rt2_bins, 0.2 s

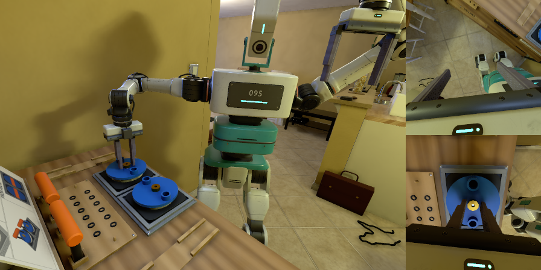R 215 -478 867, 0 1 -100, -67 74 0, 38. L 294 220 1249, 0 0 -100, 0 -100 0, 128. Base. Camera 866 -182 1272, -93 0 -37, -3 100 7

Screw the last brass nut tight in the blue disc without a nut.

0 128 128 128 128 128 214 179 128 128 128 128 128 128 0 128 128 128
